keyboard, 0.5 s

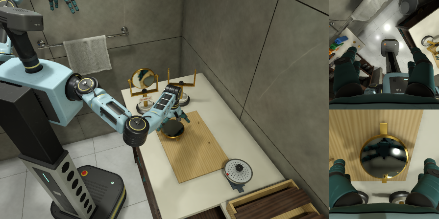R 33 920 825, 0 100 0, -94 0 -34, 112, tips 19 -85 120, 19 86 119, -19 86 119, -19 -86 119. L -543 472 1264, 0 100 0, 94 0 -33, 112, tips 19 66 131, 19 -66 131, -19 -66 131, -19 66 131. Base. Camera 986, -1 70 71, 100 1 0

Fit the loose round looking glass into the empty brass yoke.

R> d1 f27 thumb 0 5 3 index 0 -9 4 middle 0 -8 4 ring 0 8 4
